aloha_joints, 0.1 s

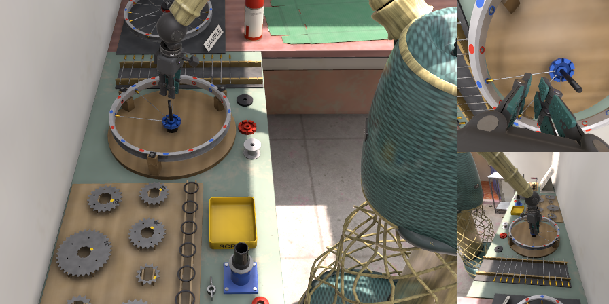R joints 133 21 16 102 -49 -35 47, 781 -257 122, 12 -1 -99, 20 98 1, 17. Torso joints 787. Base. Camera 375 949 1130, 12 -69 -72, -98 -18 0
[2.315, 0.362, 0.272, 1.786, -0.856, -0.607, 0.828, 0.15, 0.787, 0.000, 0.000, 0.000]

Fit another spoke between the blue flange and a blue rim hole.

[2.358, 0.377, 0.192, 1.833, -0.819, -0.586, 0.951, 0.15, 0.788, 0.000, 0.000, 0.000]
